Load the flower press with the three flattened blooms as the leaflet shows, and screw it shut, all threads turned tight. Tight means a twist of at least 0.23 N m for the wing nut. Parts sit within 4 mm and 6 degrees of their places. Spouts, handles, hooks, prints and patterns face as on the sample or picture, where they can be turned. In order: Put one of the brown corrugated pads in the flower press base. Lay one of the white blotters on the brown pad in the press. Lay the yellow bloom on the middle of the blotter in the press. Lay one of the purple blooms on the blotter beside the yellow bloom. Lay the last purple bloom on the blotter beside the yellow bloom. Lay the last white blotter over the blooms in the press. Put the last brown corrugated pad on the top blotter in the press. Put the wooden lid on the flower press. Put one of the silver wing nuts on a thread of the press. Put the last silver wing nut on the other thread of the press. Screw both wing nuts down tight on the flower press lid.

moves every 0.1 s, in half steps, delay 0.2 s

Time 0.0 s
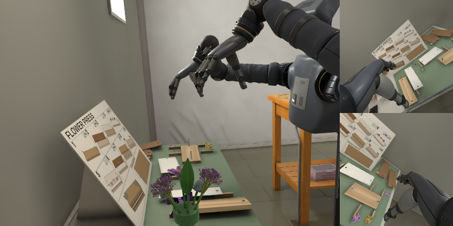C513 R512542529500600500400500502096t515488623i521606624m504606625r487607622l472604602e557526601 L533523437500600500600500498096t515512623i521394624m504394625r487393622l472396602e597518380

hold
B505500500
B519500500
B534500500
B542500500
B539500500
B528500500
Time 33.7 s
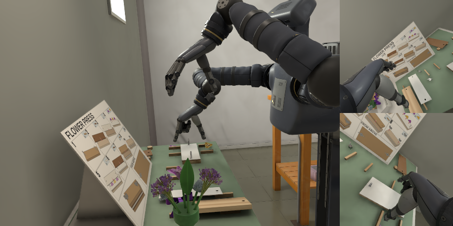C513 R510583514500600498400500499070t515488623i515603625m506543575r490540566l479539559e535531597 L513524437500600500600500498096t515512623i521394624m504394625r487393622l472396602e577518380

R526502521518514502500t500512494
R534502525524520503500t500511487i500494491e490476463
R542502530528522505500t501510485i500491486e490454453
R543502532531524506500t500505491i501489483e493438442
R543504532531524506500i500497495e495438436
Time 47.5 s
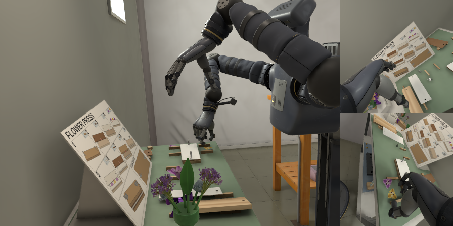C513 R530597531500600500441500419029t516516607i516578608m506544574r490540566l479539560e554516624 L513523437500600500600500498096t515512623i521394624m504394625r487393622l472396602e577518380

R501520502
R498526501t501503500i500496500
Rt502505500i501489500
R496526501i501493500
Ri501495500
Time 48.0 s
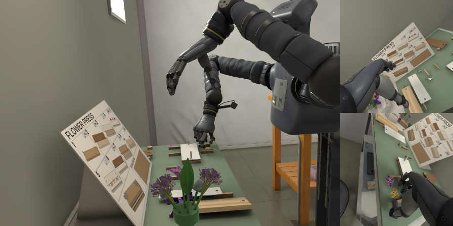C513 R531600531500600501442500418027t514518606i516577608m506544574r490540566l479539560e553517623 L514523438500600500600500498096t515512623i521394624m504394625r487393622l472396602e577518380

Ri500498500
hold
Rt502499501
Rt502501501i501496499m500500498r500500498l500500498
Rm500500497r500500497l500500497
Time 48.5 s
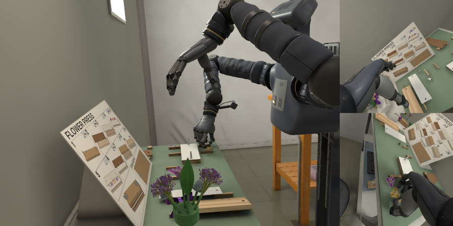C513 R531600531500600502442501419019t515522605i517568608m506544574r490540566l479539560e553517622 L514523438500600500600500498096t515512623i521394624m504394625r487393622l472396602e577518380

Rm500500497
Rt502501502m500500497r500500497l501500497
Rt502501502m500500497r500500497l501501498
Rm500500497l500501498
Rm500500497r500501498
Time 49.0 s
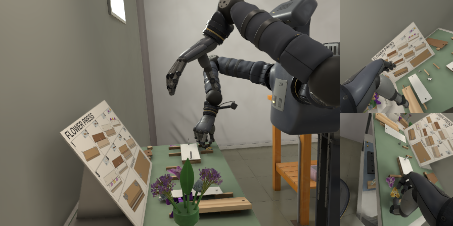C513 R531600531500600501442501419014t515525603i518564607m506544571r490540563l479539557e552518622 L514523438500600500600500498096t515512623i521394624m504394625r487393622l472396602e577518380

Rl500501499
hold
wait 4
R497514499
R497504499
R496488498
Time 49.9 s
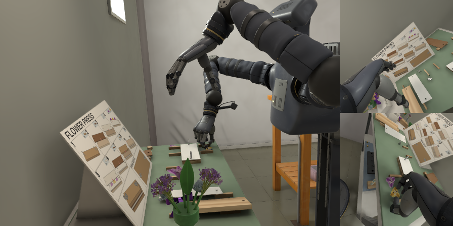C513 R531601531500600501442501419013t516526603i518564607m506544567r490541560l479541555e553518623 L514523438500600500600500498096t515512623i521394624m504394625r487393622l472396602e577518380

R497470499t501501502i499503501m500500506r500499505l500499504
R500454500
R503448501t500502501m500500506l500499504e517458503
R503450501r500500502l500499502e517458501
R500460500e514468500
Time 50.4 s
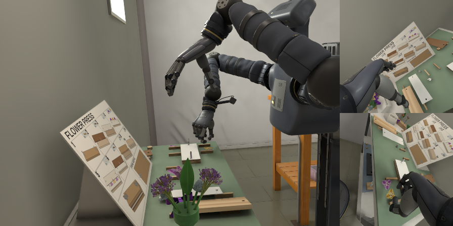C513 R530593530500600500442500419014t517526606i517567608m506544572r490540564l479540558e555514623 L513523437500600500600500498096t515512623i521394624m504394625r487393622l472396602e577518381

R499472498e510480501
R500486500e506490501
Re503496501
hold
hold
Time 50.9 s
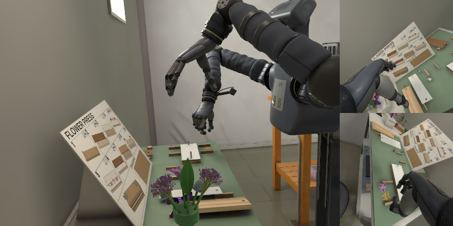C513 R530585531500600500442500419013t517527607i517567608m506544574r490540566l478539559e558506624 L513523437500600500600500498096t515512623i521394624m504394625r487393622l472396602e577518380

hold
R499506498t499492501i499508500
R500512500t498489502i499510500
R500522500t498490501
R500528500499502503500t499495499
R500530500
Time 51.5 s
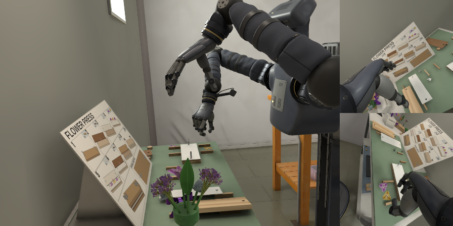C513 R530587530500600500442500419025t516519608i516575608m506544574r490540566l478539559e558507623 L513523437500600500600500498096t515512623i521394624m504394625r487393622l472396602e577518381

R500528500t501500499
R500520500
R500510500
R500504500
hold
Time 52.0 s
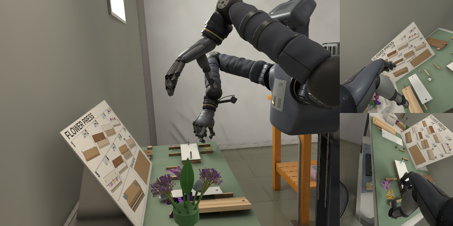C513 R530594530499600500441500419029t516516607i516577608m506544574r490540566l478539559e555513623 L513523437500600500600500498096t515512623i521394624m504394625r487393622l472396602e577518381

hold
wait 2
R500506500
R502514499
R502520499
R500524500502498499500
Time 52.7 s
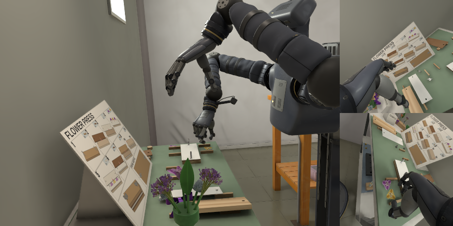C513 R530595530499600500441499419029t516516607i516577608m506544574r490540566l478539559e555514623 L513523437500600500600500498096t515512623i521394624m504394625r487393622l472396602e577518381

R500526500
R500522500
R501520502e496512501
R500526500t501504500i500496500e494514502
Rt502505500i501490500e494518499
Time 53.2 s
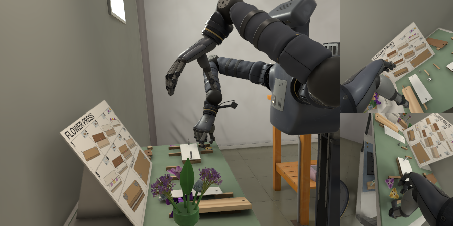C513 R531600530499600501442500418028t515517606i516577608m506544574r490540566l478539559e553518623 L514523438500600500600500498096t515512623i521394624m504394625r487393622l472396602e577518381

Ri501495500
Ri501495500
Ri501497500
Rt503503501i500497500
Rt502499501i500499499
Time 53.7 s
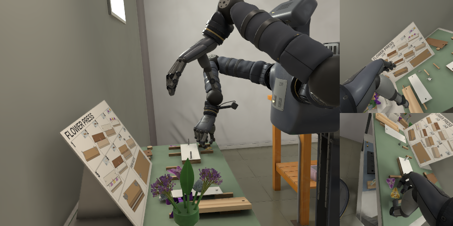C513 R531600530500600502442501419021t514521605i517570608m506544574r490540566l478539559e552517622 L514523438500600500600500498096t515512623i521394624m504394625r487393622l472396602e577518380

R496522501t502501501i500497499m500500498r500500498l501501499
Rt502501501m500500497r500500497l501500497
Rm500500497l501500497
Rt502501502i500498500m500500497r500500497l500500497
Rt502501502m500500497
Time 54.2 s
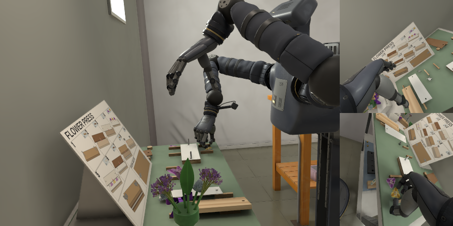C513 R531600530500600502442501419016t515523604i518565607m506544572r491540564l479539558e552517622 L514523438500600500600500498096t515512623i521394624m504394625r487393622l472396602e577518380

Rm500500497r499501498l500501498
Rt502500503
Rt502500503r499501499
Rm500500499r500501499
Rt502501504i500503500m500500506r500500502l500500502
Ri500503501
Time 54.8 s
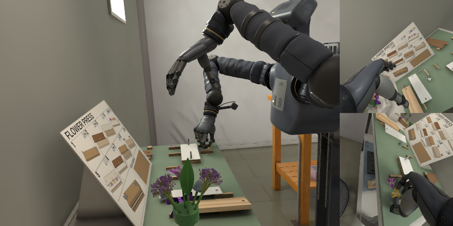C513 R531601530500600502442501419013t516526603i518564607m506544568r490541561l479540555e552518622 L514523438500600500600500498096t515512623i521394624m504394625r487393622l472396602e577518380

Rt499500503m500500506
Ri499503502r500500502l500500502
Ri499503502r500500502
R497504502t498499502r500500502l500500502
R497502502i499503502r500500502
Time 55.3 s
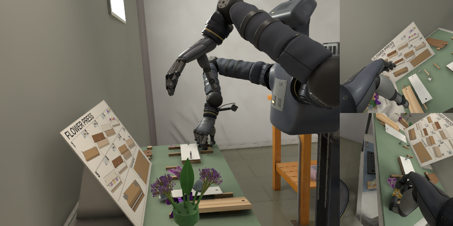C513 R531602530500600501442500418012t519528606i518566607m506543574r490541563l478540557e552519622 L513523437500600500600500498096t515512623i521394624m504394625r487393622l472396602e577518380

R497490502t497498501
R497476502t497498501l501499501
R498462501
R501452502t499500499i500499499
R502448499t501500499e516452499
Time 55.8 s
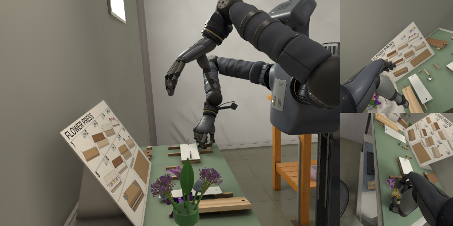C513 R530600530500600501442501419014t517527608i517568609m506544574r490541565l478540559e553517622 L513523437500600500600500498096t515512623i521394624m504394625r487393622l472396602e577518380

R500452500
R500462500499500498500
R500472500i500499500
R500484500t500501500
hold
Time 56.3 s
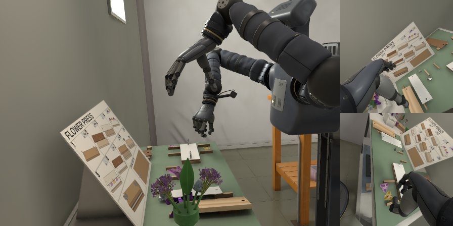C513 R531587530500600500442500419014t517526607i517568608m506544574r490541566l479539559e557507623 L513523437500600500600500498096t515512623i521394624m504394625r487393622l472396602e577518380

hold
hold
hold
R500506500500496500500t499492500i499508500
R498512501500490500500t498489500i499511499
R497520502500484500500e495516503
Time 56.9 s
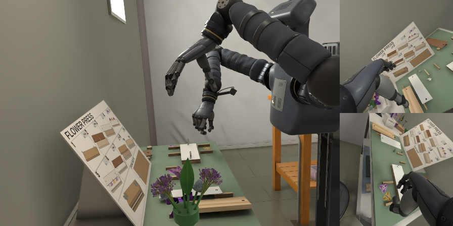C513 R531585530500600500442500419013t517527607i517567608m506544574r490541566l479539559e558506623 L513523437500600500600500498096t515512623i521394624m504394625r487393622l472396602e577518380

R496528501500480500500t500495500e492530506
R496532501500480500500i500501500e491528504
R497528502500482500500e492526503
R498520501501488502500e496526508
R500510500e498522504
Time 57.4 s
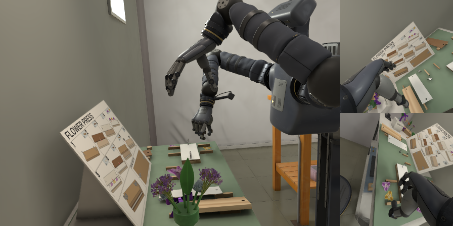C513 R530591530500600500455500411029t516516607i516578607m506544574r490541566l479539559e556511624 L513524437500600500600500498096t515512623i521394624m504394625r487393622l472396602e577518380

R500504500
hold
hold
hold
hold
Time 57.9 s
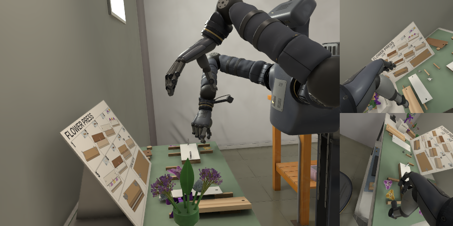C513 R529594530499600501459500409029t516516607i516578607m506544574r490541566l479539559e555515624 L513523437500600500600500498096t515512623i521394624m504394625r487393622l472396602e577518381

R501506502
R501514502499498498500
R500522500
R500526500
R500524500498500501500
R500522500
R501520502
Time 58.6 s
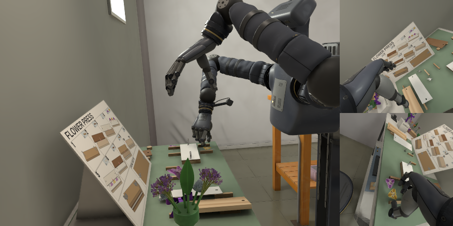C513 R529598531500600500460500408029t516516607i516578607m506544574r490541566l479539559e554517624 L513523437500600500600500498096t515512623i521394624m504394625r487393622l472396602e577518381

R500526500t500504500i500496501
R497526499t502505500i501489501
R497526499t502505500
Ri501495499
Ri500498500
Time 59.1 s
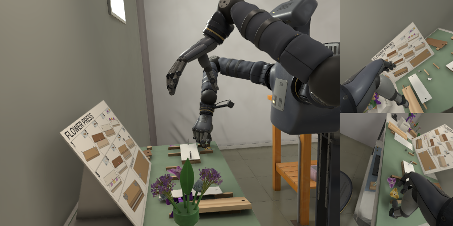C513 R530600531499600501460500408025t515518606i516574608m506544574r490541566l479539559e554519624 L514523438500600500600500498096t515512623i521394624m504394625r487393622l472396602e577518380

Rt502503501
Rt502503501i500499500
Rt502503502
Rt502503503
hold
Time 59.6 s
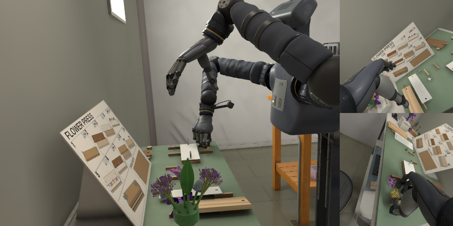C513 R530600531499600501460501408017t516524604i517567608m506544574r490541566l479539559e554519624 L514523438500600500600500498096t515512623i521394624m504394625r487393622l472396602e577518380

R497520499t501499503i500498499m500500499l500500499
Rt501499503i500497499m500500497r500500497l500500498
Rl500500497
Rm500500497r500500497
Rt501500503m500500497r500500497l501501498
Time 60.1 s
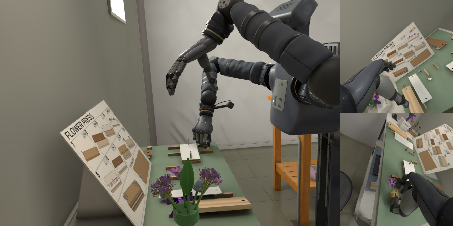C513 R530600530499600501460500408013t516526603i517566607m506544573r490541565l479539559e554519624 L514523438500600500600500498096t515512623i521394624m504394625r487393622l472396602e577518380

Rm500500497l501501498
Ri500503501m500500504r500499503l500499502
Rt502499504r500500505l500499504
Rt502499505
R498516501t502498505r500500502
